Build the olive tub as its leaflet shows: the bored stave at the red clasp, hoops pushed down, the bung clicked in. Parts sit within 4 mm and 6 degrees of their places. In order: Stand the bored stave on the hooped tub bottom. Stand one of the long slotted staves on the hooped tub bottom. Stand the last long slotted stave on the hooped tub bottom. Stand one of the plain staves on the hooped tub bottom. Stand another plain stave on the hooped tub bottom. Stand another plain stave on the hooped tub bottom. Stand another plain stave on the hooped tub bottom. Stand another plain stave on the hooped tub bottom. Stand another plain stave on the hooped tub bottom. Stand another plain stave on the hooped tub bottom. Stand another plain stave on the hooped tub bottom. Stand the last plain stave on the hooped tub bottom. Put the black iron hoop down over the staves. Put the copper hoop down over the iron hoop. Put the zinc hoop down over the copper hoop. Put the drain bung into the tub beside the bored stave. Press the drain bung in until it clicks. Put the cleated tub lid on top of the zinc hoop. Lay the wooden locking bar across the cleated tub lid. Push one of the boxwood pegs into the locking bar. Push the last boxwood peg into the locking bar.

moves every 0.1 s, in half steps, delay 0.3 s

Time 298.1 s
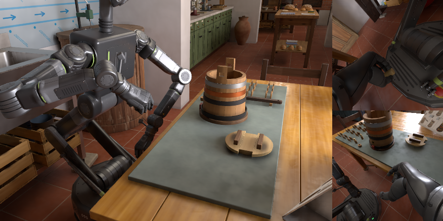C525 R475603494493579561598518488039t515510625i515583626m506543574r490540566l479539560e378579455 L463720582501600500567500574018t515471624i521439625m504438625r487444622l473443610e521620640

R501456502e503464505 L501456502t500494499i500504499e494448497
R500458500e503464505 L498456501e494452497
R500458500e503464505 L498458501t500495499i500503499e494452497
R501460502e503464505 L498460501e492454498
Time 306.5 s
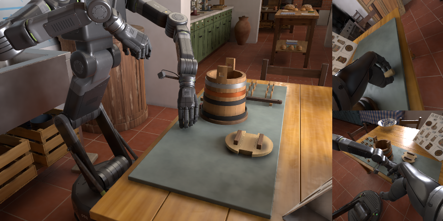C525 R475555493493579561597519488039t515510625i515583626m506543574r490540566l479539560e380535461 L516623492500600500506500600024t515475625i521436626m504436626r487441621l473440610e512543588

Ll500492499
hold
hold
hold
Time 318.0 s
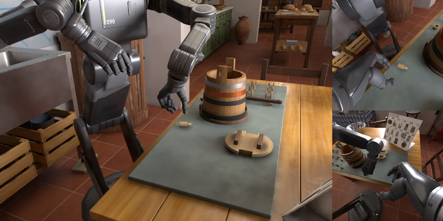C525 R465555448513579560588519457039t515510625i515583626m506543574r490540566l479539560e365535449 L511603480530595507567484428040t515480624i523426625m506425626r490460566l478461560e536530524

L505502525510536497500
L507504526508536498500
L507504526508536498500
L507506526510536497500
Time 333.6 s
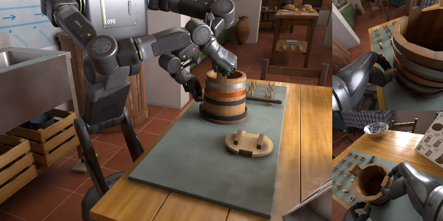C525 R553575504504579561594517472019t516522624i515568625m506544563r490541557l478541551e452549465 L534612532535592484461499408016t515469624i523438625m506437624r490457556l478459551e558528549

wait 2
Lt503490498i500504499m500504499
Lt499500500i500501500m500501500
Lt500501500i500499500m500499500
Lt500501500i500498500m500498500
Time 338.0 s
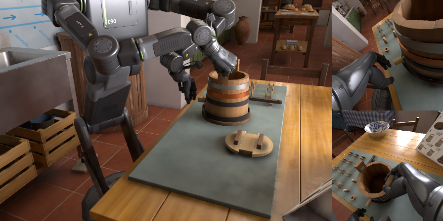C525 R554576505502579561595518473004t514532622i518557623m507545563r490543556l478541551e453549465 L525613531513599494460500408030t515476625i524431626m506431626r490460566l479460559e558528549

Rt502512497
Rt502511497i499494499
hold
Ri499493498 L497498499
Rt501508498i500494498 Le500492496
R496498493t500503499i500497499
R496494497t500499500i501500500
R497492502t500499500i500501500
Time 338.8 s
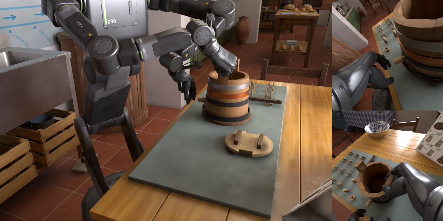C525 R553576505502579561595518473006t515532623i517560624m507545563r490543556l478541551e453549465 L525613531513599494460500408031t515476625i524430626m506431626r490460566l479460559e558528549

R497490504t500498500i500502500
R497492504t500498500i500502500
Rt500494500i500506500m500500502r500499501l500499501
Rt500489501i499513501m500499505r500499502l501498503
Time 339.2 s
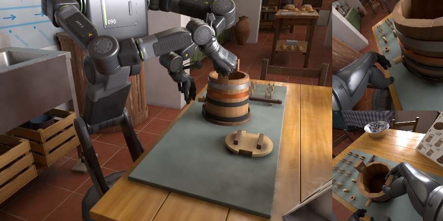C525 R554575505503579561594518472008t515530623i518562625m507545563r490543556l478541551e453549465 L525613530513599494460500408031t515476625i524430626m506431626r490460566l479460559e558527548

R499494503i498514500m500498507r500498506l501498505
R499480503t500493501i498508500m500498508r500499504
R500464504i498502500m500500506r500499507e506476490
R497452504m500500504l500500502e508460482
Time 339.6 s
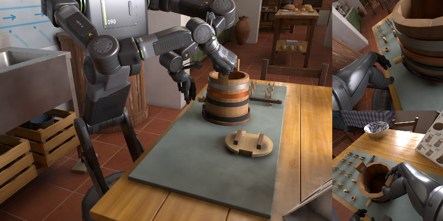C525 R554575506503579561594518472017t515525623i518568625m507545565r490542557l478540552e453548465 L525613530513599494460500408031t515476625i524430626m506431626r490460566l479460559e558527548

R501450502499500498500e509458483
R523456503494504494500r500500502l500500502e519452494
R548470508489510488500e531442503
R570494511484514484500l501500502e540438514
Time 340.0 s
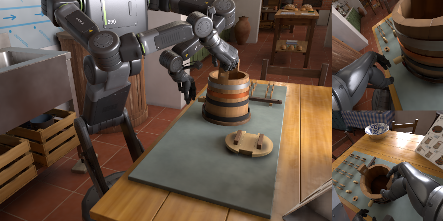C525 R554569506503579561594518472027t515518624i515576625m507544573r490540564l478539556e454544464 L525613530513599494460500408031t515476625i524430626m506431626r490460566l479460559e558527548

R580520513481516483500e549444530
R578542512481514483500e547466543
R566550511484512484500
R540552505491508489500
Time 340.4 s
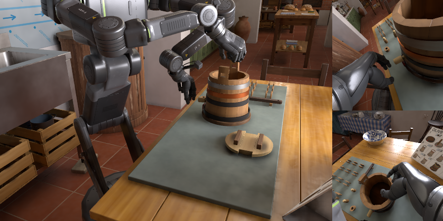C525 R563563507512583555593509466027t515518624i515576625m507543574r490540566l478539558e460533464 L525613530513599494460500408031t515476625i524430626m506431626r490460566l479460559e558527548

R513546502
R497526499499502498500
R496508500499502498500
R497498502
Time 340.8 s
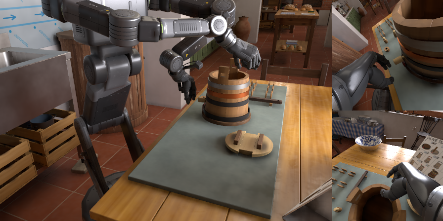C525 R578573509524586545591497458027t515518624i515576625m507543574r490540566l479539559e468530473 L525613531513599494460499408031t515476625i524430626m506431626r490460566l479460559e558527548

hold
R497500502t500502500i500497500
R497506499t500508500i500492500
R496514497t500511500i500488500
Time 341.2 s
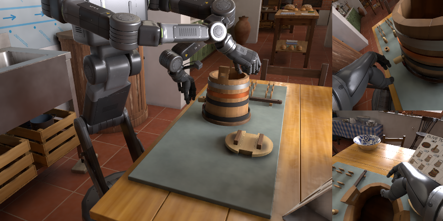C525 R578577509525586544590496457027t515518624i515576625m507543574r490540566l479539559e468532474 L525613530513599494460500408031t515476625i524430626m506431626r490460566l479460559e558527548

R496520497t500511500i501488500
R496520497t500510500i501488500
R497520499t500509500i501495500
R497516499t500503500i500495500
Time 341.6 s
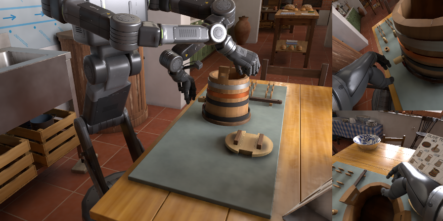C525 R578578509525586544590496457021t515522624i515572625m507543574r490540566l479539559e468533474 L525613530513599494460500408031t515476625i524430626m506431626r490460566l479460559e558527548

R497510499t500501499i500497499
Rt501513495i502484494m500500498r500500498l500500498
Rt503526489i505474487m500500497r500500497
Rt503531485i506470483m500500497l501500497
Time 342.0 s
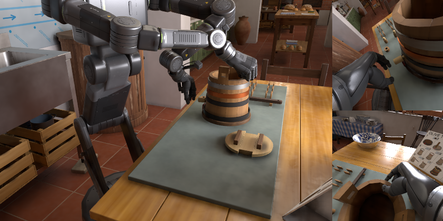C525 R578583509525586544590496457004t515532625i516560626m507543574r490540566l479539559e468535475 L525613530513599494460500408031t515476625i524430626m506431626r490460566l479460559e558527548

Ri506471484m500500497r500500497
Rt503531485i506470484m500500497r500500497l501501498 L497498499500502500500
Rt503531486m500500497l500500498 L503498501500506500500
Rm500500497r500500497l500500498 L510498501500510500500
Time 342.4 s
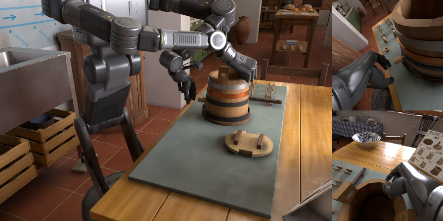C525 R578584509525586544590496457001t516534623i516556624m507543571r490540564l479539557e468535475 L525613530513599494460500408031t515476625i524430626m506431626r490460566l479460559e558527548

R497498499m500500497l500500498 L513498502500512500500
R497502499 L512498500500512500500
R496504500m500500497r500501497l500501498 L512498498500508500500
L513498495
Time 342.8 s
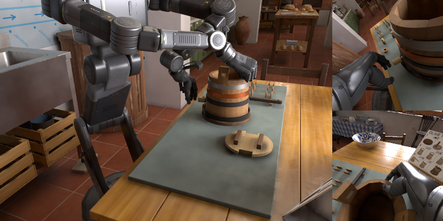C525 R578584509525586544590496457001t516534623i516556625m507544567r490540560l479539554e468535475 L527613531512599493455500411031t515476625i524430626m506431626r490460566l479460559e559527549

R497504499 L514498492
Rm500501498r500501498l500501499 L515498490
L518498488
L521498484
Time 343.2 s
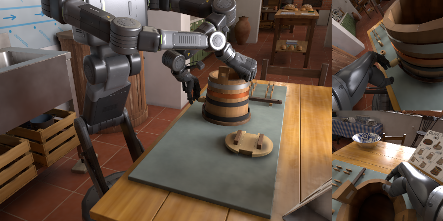C525 R578584509526586544590495457001t516534623i516556625m507544564r490541558l478540552e468536475 L529613530511599493451499413030t515476625i523431625m506431626r490460566l479460559e559525550

Rr500502499 L523498483
L525498479498502497500
L527498478i505501500
L527498478
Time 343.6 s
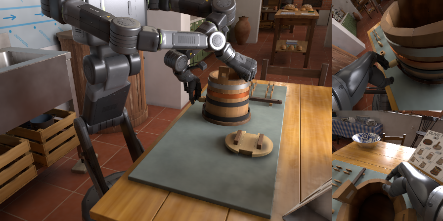C525 R578584509526586544590495457001t516535623i516557625m507545563r490542556l478541551e468536476 L531613530511599494452500412031t515476625i521430625m506431626r490460566l479460559e560525551

L525498479i506502500
Rt503527487i507467482 L518498483
L504496491i507503500
L488496500
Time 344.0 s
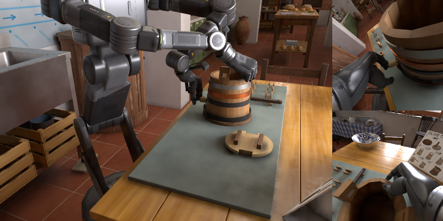C525 R578584508526586544590495457000t516536623i516558625m507545563r490543556l478541551e468536476 L532613529511599494453500412031t515476625i520429625m506431626r490460566l479460559e560525551

L480498504i506503500
L477498508
L482498508
Li499500500
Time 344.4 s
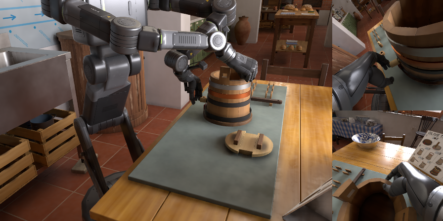C525 R579584508526586544590495457001t516536623i516558625m507545563r490543556l478541551e468536476 L531613530512599493452500412030t515476625i525431625m506431626r490460566l479460559e560525550

Li497499500
Li497499500
hold
Li499499500
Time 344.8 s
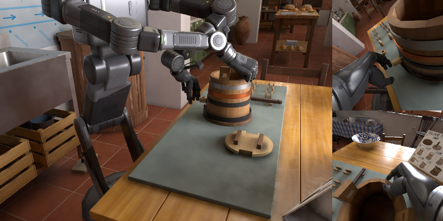C525 R579584508526586544590495457001t516535623i516557625m507545563r490543556l478541551e468536475 L528613530512599493451500413030t515476625i527432625m506431626r490460566l479460559e559526549

hold
hold
L497498502
hold
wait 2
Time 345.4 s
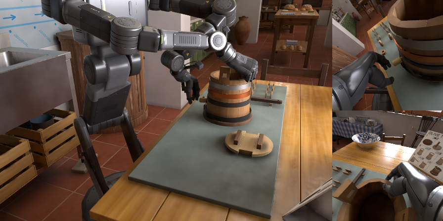C525 R579584508526586544590495457001t516535623i516557625m507545563r490543556l478541551e468536475 L528613531512599493451500413031t515476625i524430625m506431626r490460566l479460559e559526549

L508496493
L517496489
L520498487
L517498489500502500500
R491506505 L517498486
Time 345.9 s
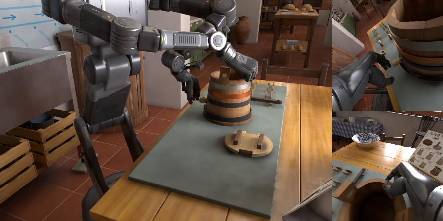C525 R579584508526586544590495457001t516535623i516558625m507545563r490543556l478541551e468536475 L529613530512599493451500413031t515476625i524430625m506431626r490460566l479460559e559526550

R490506506 L521498484
L524498482i502500500
R490508508 L528496480
R490508508 L529496477i504501500
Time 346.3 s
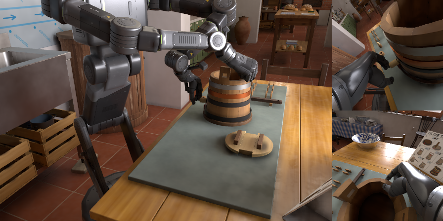C525 R578584508526586544590494457001t516536623i516558625m507545563r490543556l478541551e468536475 L532613529511599494451500413031t515476625i521431625m506431626r490460566l479460559e560525551

L529498475i506502501
R490508508t502525488i507465481 L528498476i507503501
R492508507t502524489 L523498480i508505500
R496508505t503526487i507464482 L508498489
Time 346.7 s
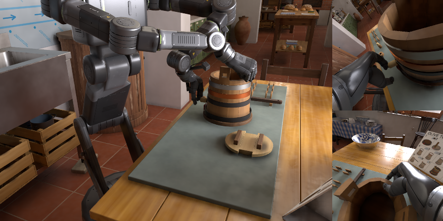C525 R578584508527586544590494456000t515537623i516560625m507545563r490543556l478541551e468536475 L533613529510599495452500412032t515476625i518428625m506430626r490460566l479460559e560524551

R497506504 L490498499i508506499
R497506504 L480498502i507506499
R497506502 L478498505i506506499
Rt503528486i506467483 L484498504
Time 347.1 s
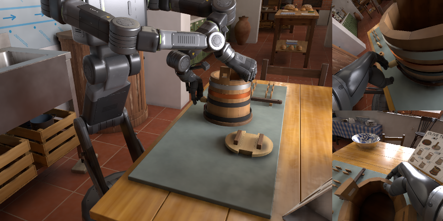C525 R578584508527586544590494456000t515538622i516561626m507545563r490543556l478541551e468536475 L532613529511599494453500412032t515476625i521428626m506430626r490460566l479460559e560525551

L490498503500502500500
Li501500500
Li500499500
L498498501t500497500i496503501m500504500
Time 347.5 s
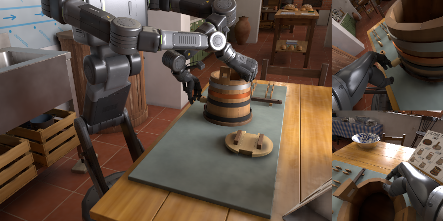C525 R578584508526586544590495457000t516537623i516559625m507545563r490543556l478541551e468536475 L529613530512599493451500413029t515476625i528435625m506431626r490460566l479460559e560526550

L500498504t500494500i495505501m500506500
L502498508m500506500
L503496510t500494500i498507500m500506500
L503496510t500495500i500507500m500506500
L503498510t500495500i500506500m500506500
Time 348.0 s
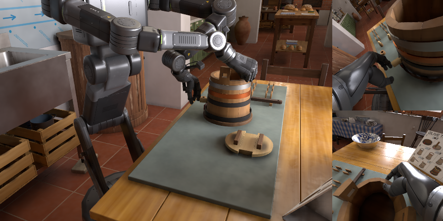C525 R578584508526586544590495457000t516537623i516559625m507545563r490543556l478541551e468536475 L529613530512599493451500413024t515474625i525437626m506434626r490460566l479460559e560526550

L503498510t500495500i500507500m500506500
L503498510t500495500m500506500
L502498508t500495500i500504499m500506499
L502498503t500495500m500505499
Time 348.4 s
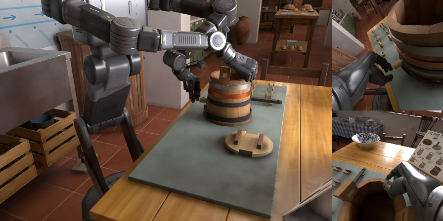C525 R578584508526586544590495457000t516537623i516559625m507545563r490543556l478541551e468536475 L530613532512599493451500413011t515468625i524443626m506440626r490460566l479460559e561525552

L503498501t500494500
L505498497t500496498i499502499m500502499
L506498494t501485494i498507497m499507497r500500498l500500499
L510498492t503475487i496513494m499512493r500500497l500500497
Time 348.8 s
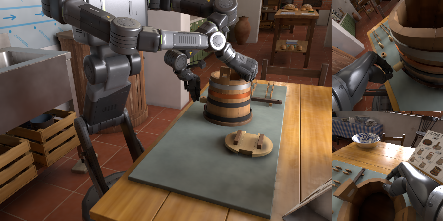C525 R578584508526586544590495457000t516537623i516559625m507545563r490543556l478541551e468536475 L531613534512599493451500413000t515461625i524450625m506448625r490460566l479460559e561525553

Rt504529485 L511498491t502482492i497509496m499509495l501500497
R492506507 L515498490t501492497i499504498m500504498r500500497
L518498488t501500500i501500500m500500501r500500497l501499498
R492506507 L522496486t500499500m500499501l500500498
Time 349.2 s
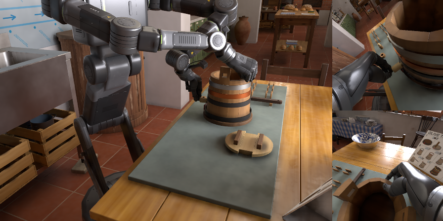C525 R578584508526586544590495457000t516537623i516559625m507545563r490543556l478541551e468536475 L533613533511599493451500413000t515457623i523451625m506451624r490460564l479460558e562525554

R490508508 L524496482t500498499i501499501r500499497l500500498
Ll500500499
Lr500499499
L515498485t501497499i502498501
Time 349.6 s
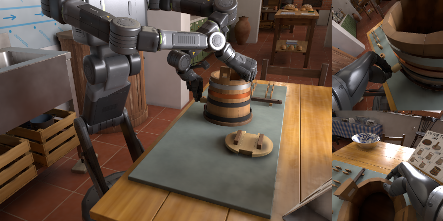C525 R578584508527586544590494457000t516538622i516560626m507545563r490543556l478541551e468536475 L534613533510599494451500413000t514459624i522452624m506451625r490460561l479460556e562524555

Rt503527487 Lr500499501
L513498486
R494506506 L504498491i502497501l500500501
R497506504 L495498498t500497499
L484500504m500501500
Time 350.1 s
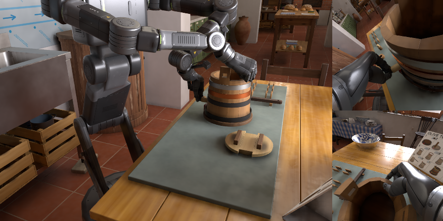C525 R578584508527586544590494456000t516538622i516561626m507545563r490543556l478541551e467536475 L535613532510599494451500413000t514460624i522453625m506450625r490459560l479460554e562524555

R497504504 L476500511t500498499m500501499
Rt504529485 L481498511
L490498506
hold
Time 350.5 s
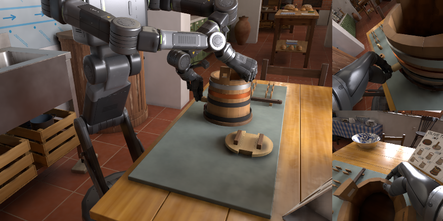C525 R578584508526586544590495457000t516537623i516559625m507545563r490543556l478541551e468536475 L534613533512599493451500413000t514459623i524450625m506450625r490458561l478460555e562525554

Li499501500
Rt502523490i504475489
Rt501508497i501491497 Lt499504501i501495501m500495501r500501501l500500501
Rt500499500i500501500 Lt499514501i502485501m501484501r500500502l501501502
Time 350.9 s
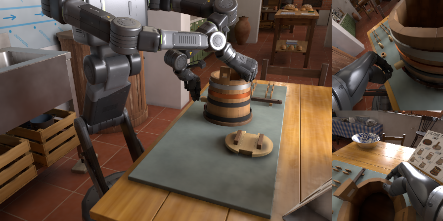C525 R578584508526586544590495457000t516537623i516559625m507545563r490543556l478541551e468536475 L531613534512599493451500413000t515459623i524450626m506450625r490458561l478460555e561525554

Rt500499500i500501500 Lt499521501i501478500m500478501r499499503l501502503
Rt500498500i500502500 Li501481499m500482500r499499503l501501503
R495504503t500498500 Li499488499m500490500r500500502l500500502
Rt500494500i499505500m500500502r500499501l500499501 Lt501504500i499495499
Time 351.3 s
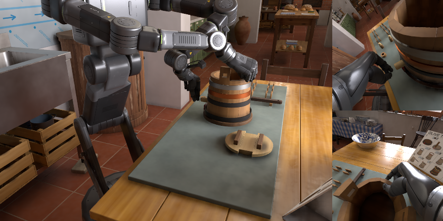C525 R578584508526586544590495457002t516536623i516560626m507545563r490543556l478541551e468536475 L531613534512599493451500413003t514463624i525446627m506445625r490459561l478460556e561525554

Rt500488501i499512500r500499502l500499504 Lt501501500r500501501l500500501
Rt500484501i499519499m500499507r500498506l500499503 Lt501500500i499500500
Rt499481501i499524498r500499504l501499506 Lt501499500r500501501
Rt499481500i500518499m499500506r500498507 Lr500501501
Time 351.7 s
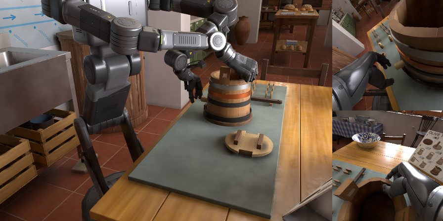C525 R578585508526586544590495457005t516534623i516562626m507545563r490543556l478541551e468536475 L531613534512599493451500413038t514480624i525427626m506428625r490458564l479461559e561525554

Rt499481500i500515500m499500505l501499504
Rt500481500i500513501r500499504l500500502
Rt500481499i500514499m500500503
hold
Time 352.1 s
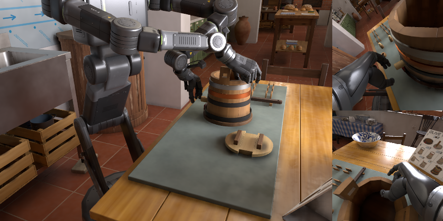C525 R578585508525586544590496457038t515513624i515588624m507544570r490541562l478539557e468536475 L531613534512599493451500413038t515480624i524427626m507427625r490459566l479461559e561525554

hold
hold
hold
hold
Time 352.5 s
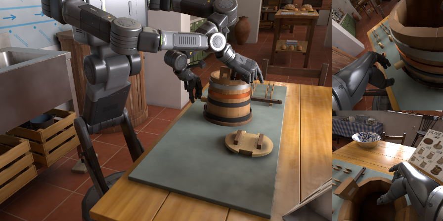C525 R578585508525586544590496457069t515490624i515604624m506544574r490540565l478539559e468536475 L531613534512599493451500413038t515480624i524427626m507427625r490460566l479461560e561525554

hold
Rr500500501
hold
R498494501
R498478501
R496458500 L497494502
R495442498 L493478504e501484497
R493432495498500501500 L489460504
R483422477497500502500 L492444502
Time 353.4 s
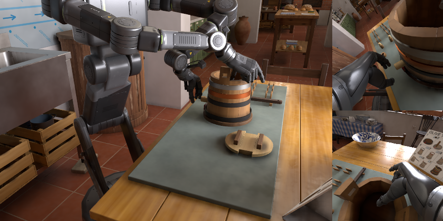C525 R578584508525586544590496457072t515488623i515605624m506544574r490540566l478539559e468535475 L531613534512599493451500413038t515480624i524427626m507427625r490460566l479461560e561525554

R468422454496500505500 L497434502
R456442429492502507500 L501428497500496500500
R446466416489502509500 L505424493499490498500
R443490406487502510500 L511424491497478499500
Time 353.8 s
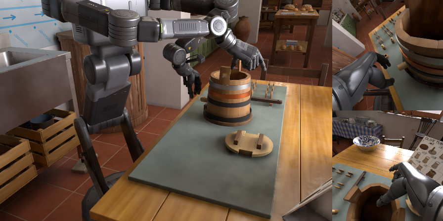C525 R577571506525587543590496457072t515488623i515605624m506544574r490540566l478539559e467528471 L530606535512599493451500413038t515480624i524427626m507427625r490460566l479461560e562521554

R445506405487502510500 L515430490497468502500
R446518407490502510500 L518444488497462502500
R447522408489502509500e457504464 L517458486497460502500
R448524406487504510500e455506468 L517468486496460500500
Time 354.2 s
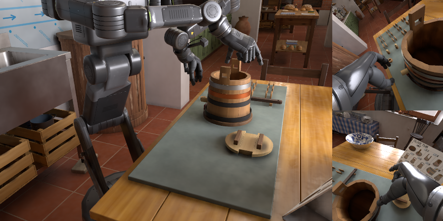C525 R567563489521591536590497456072t515488623i515605624m506544574r490540566l478539559e459521459 L532591533513599493458499409038t515480624i524427626m507427625r490460566l479461560e565512558

R447528404485504510500 L517472486496460500500
R448528406487504510500 L517476486498462501500
R449530409487504510500 L518480488497462502500e502490512
R448532407485504510500 L518482488496460500500
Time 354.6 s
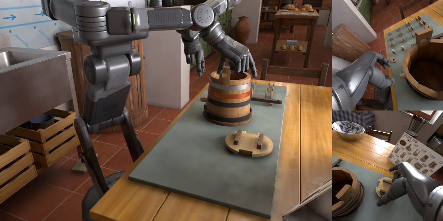C525 R557568469515595528589499454072t515488623i515605624m506544574r490540566l478539559e449521451 L536582531513599493484495401038t515480624i524427626m507427625r490460566l479461560e567507564

R449532409484504509500 L518482488496462500500
R448536407484504509500 L518484488497462502500
R448534410484504509500 L520484487497460502500
R449532412484506509500 L520484487497460502500
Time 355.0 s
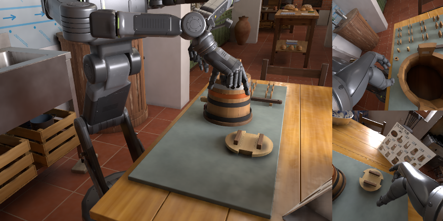C525 R546574449509598518587501451072t515488623i515605624m506544574r490540566l478539559e441521446 L540577528514599495513493401038t515480624i524427626m507427625r490460566l479461560e567505567

R452532417486506508500 L520486487496462500500
R460526433487504505500 L520486487496462500500
R470518455490502503500 L520486487497462502500e501496511
R482508476495502503500 L520486487497460502500e501496511
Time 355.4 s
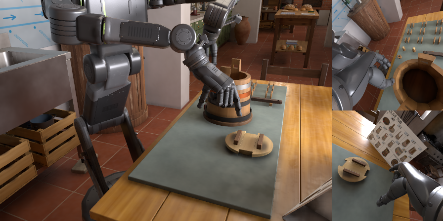C525 R536582430503600507586501448072t515488623i515605624m506544574r490540566l478539559e435522443 L545575525514599496540491409038t515480624i524427626m507427625r490460566l479461560e568505571

L523486487497460502500e501496511
L523484487497460502500
R499498503 L523486487497462502500
L522486486497462502500
